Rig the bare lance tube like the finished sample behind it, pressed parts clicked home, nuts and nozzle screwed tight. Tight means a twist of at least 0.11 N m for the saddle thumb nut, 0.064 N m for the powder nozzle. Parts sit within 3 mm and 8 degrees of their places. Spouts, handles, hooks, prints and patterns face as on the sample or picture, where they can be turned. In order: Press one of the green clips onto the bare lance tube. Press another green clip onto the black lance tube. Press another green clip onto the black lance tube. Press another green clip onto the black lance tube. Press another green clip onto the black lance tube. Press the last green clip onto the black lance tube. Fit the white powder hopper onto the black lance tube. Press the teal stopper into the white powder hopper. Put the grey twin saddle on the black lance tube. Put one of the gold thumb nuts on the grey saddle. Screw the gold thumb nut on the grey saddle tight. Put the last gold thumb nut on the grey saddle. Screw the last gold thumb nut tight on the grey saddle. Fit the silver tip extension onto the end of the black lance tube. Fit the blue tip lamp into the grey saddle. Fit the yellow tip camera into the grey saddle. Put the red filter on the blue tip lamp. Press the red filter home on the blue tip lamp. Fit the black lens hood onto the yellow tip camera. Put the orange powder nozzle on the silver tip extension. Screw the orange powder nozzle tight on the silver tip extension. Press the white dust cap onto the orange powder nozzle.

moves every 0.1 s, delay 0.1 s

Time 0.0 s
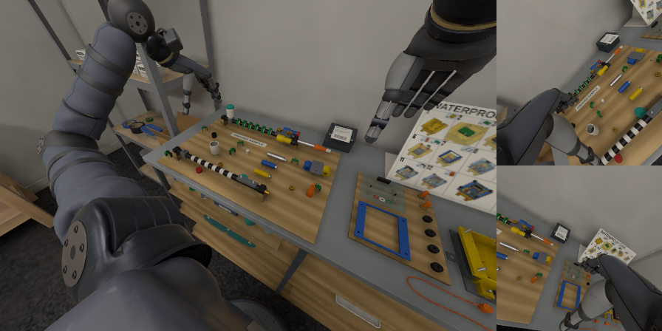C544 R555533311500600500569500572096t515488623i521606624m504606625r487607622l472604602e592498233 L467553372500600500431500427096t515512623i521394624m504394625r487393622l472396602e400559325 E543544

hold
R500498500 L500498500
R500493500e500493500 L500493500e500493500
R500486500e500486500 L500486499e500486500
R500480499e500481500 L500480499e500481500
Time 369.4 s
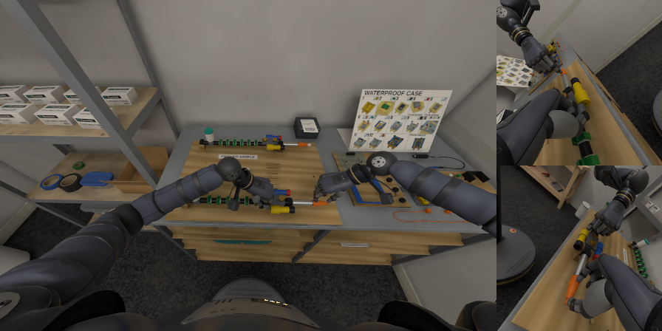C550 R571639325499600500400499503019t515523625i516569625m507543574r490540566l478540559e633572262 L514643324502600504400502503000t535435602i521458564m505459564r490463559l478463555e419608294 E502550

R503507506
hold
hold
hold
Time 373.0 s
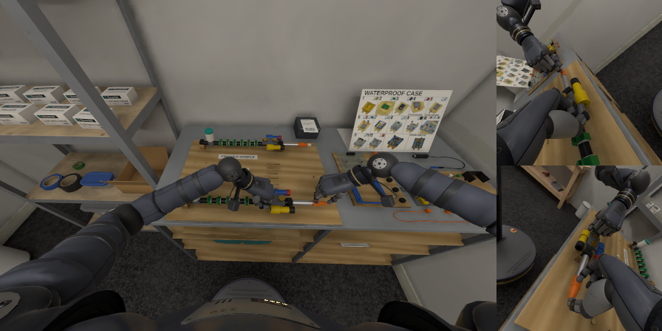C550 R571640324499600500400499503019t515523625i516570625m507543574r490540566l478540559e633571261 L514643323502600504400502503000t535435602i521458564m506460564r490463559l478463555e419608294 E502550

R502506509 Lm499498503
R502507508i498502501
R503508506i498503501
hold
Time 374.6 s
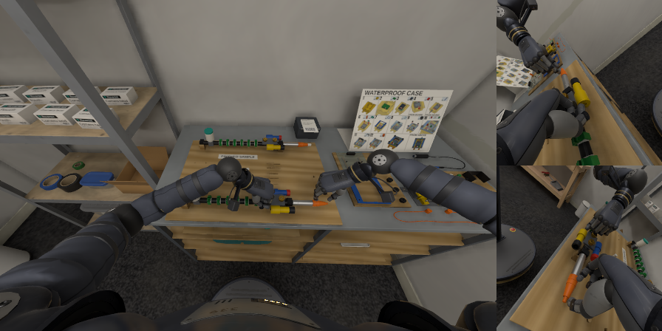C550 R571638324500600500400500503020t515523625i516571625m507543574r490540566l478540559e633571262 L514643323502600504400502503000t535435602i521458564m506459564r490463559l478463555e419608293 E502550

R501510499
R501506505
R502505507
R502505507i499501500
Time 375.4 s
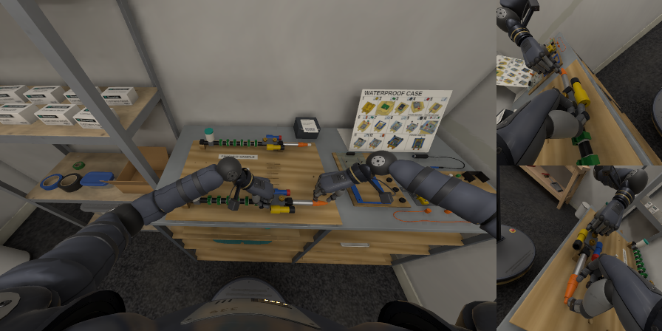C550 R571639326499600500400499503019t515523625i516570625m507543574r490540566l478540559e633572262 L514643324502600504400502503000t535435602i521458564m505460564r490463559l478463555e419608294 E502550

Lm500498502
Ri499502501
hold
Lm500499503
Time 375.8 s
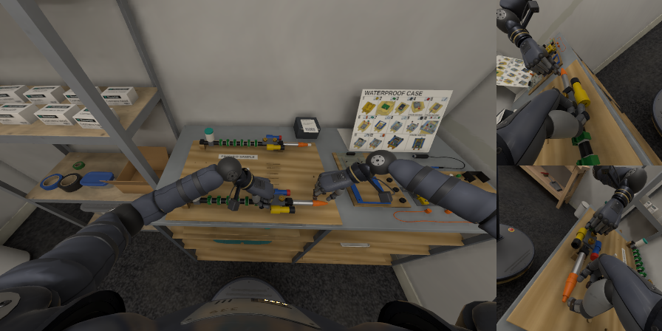C550 R571640327499600501400499504019t515523625i514571625m507543574r490540566l478540559e632572263 L514643323502600504400502503000t535435602i521458564m505459564r490463559l478463555e419608293 E502550

hold
R502508502
R502509504
R502507506i501502501
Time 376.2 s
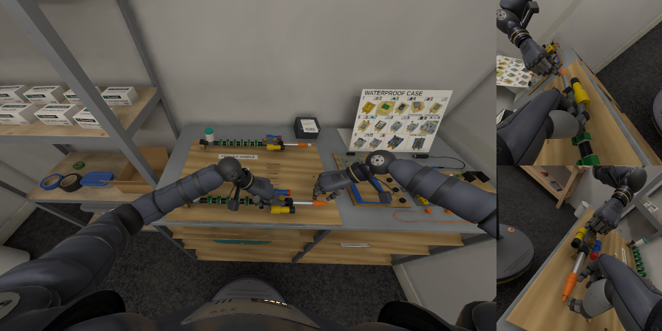C550 R571640327499600500400499504019t515523625i514571625m507543574r490540566l478540559e632573263 L514643323502600504400502503000t535435602i521458564m505460564r490463559l478463555e419608293 E502550

R503501507
R503497502i500502500
R501493489i500499500 Lm500499503
R500496484i500498499
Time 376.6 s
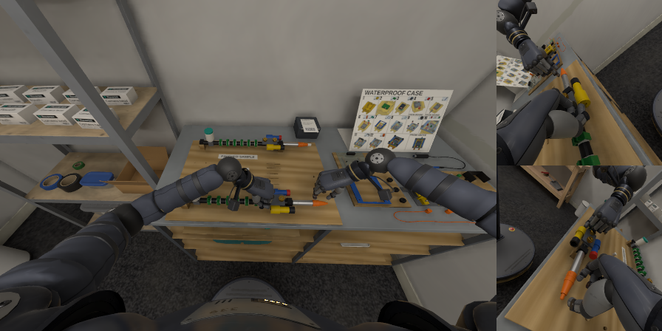C550 R572638326500600500400500503020t515523625i515572626m507543574r490540566l478540559e632572261 L514642323502600504400502503000t535435602i521458564m505460563r490463559l478463555e418608293 E502550

R500505489
R501510498
R501506505e499499504
R502504507
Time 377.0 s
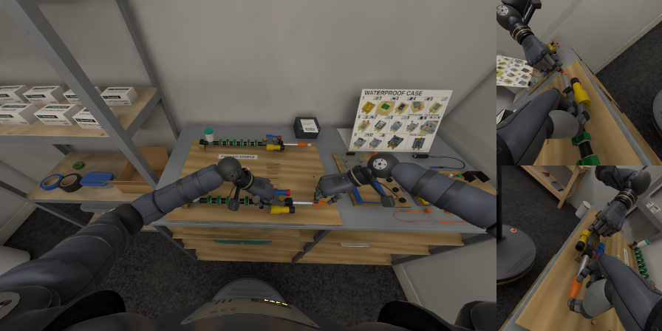C550 R571640323500600500400500503019t515523625i516570625m507543574r490540566l478540559e633571261 L514642323502600504400502503000t535435602i521458564m506460564r490463559l478463555e419608293 E502550

R502504509
R503505510i498502501
R503507511
R503507510i497503501
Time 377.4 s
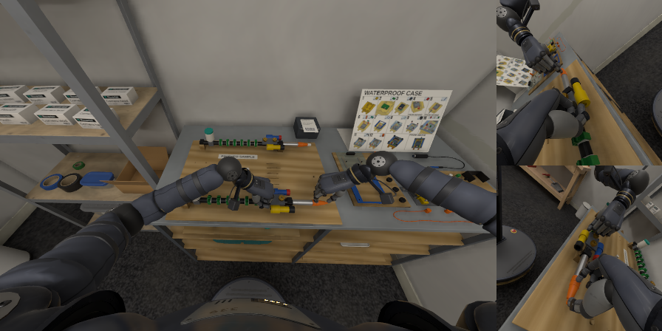C550 R571639325499600499400499502018t515523625i517568625m507543574r490540566l478540559e633571263 L514642324502600504400502503000t535435602i521458564m506460564r490463559l478463555e419608294 E502550

hold
Ri496505501
hold
Ri495506501
Rt500504499i498501500 L501508499m499498502
R503506508t500509498i499496499m500500498r500500499l501500499 L500506499
R502502506t501513497i500491498m500500497r500500497l501500497 L499501500
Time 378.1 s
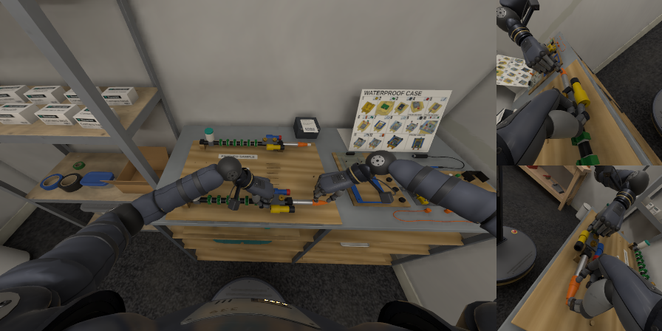C549 R571639325499600499400499502015t515526624i517568625m507543574r490540566l478540559e632572263 L514642324502600503400502503000t535435602i521458564m505459564r490463559l478463555e419608294 E502550

R502495504i500491498m500500497 L497495500
R498487503501502499500t501507498m500500497r500500497 L492487502500498501500m500500501
R490480504503502499500t499491502i498507502m500500502r500500502l500500502 L482479503500494500500m500501499
R478480510505502499500r500500502l500500502 L471476503500490500500m500501498
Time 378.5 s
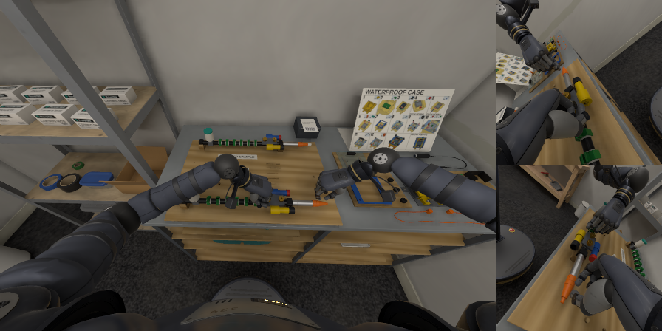C550 R569634326500600501400500504002t516535622i517561623m507543571r490540563l479540557e632570261 L509637323500600503400500499000t535435602i521458564m505458566r490463559l478463555e414606293 E502550

R467487519507502499500m500500502 L461476506500487500500m500501498
R460495525508503499500m499501502r500500502l500500501 L456478509499486500500
R457500528509503499500t500499500 L454479510499485500500
R456502528509503499500e480509531 L454480510499485500500
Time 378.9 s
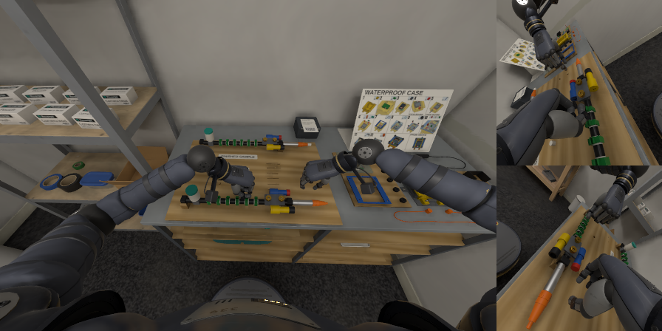C550 R553631336502599513400501508016t515525624i515568626m506544574r490540566l478539559e627573271 L492627327500600502402501478000t535435602i521458564m505459564r490463559l478463555e400600288 E502550

R455503526509503499500 L453480508499485500500
R455504526510503499500 L453481508499485501500
R456507527510503499500 L453482509500486501500
R457508528510503499500 L453483510500486500500
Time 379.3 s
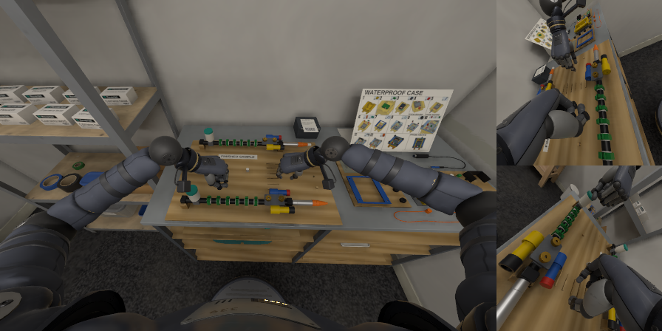C550 R534633349505596526401501513016t515526624i515569626m506544574r490540566l478539559e616578285 L471619331500600502410500457000t535435602i521458564m505459564r490463559l478463555e385592280 E502550

R456509528509503499500 L452483509499485500500
R456511527509503499500 L452484508499485500500
R457513526510503499500 L452484509500485500500
R459516525510503499500 L452485510500484500500
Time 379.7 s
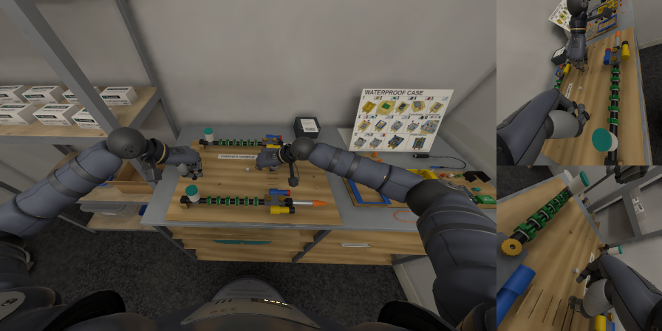C550 R518637360507593536401501517016t515526624i515569626m506544574r490540566l478539559e604583294 L453612334500600501420500440000t535435602i521458564m505459564r490463559l478463555e376585271 E502550

R462518524509503499500 L452486510499484500500
R469518520508502499500e467512511 L452488509499485500500
R479514514506501500500 L454490509500484500500
R489509507503501500500 L462493507500486500500
